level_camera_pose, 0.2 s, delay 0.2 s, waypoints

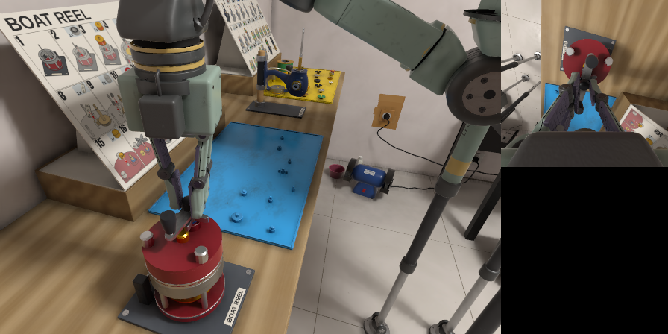R -73 223 278, 0 100 0, -100 0 9, 16. Camera 387, 1 55 84, 100 -1 0
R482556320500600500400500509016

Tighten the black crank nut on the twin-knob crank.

R482556319500600500401500513000
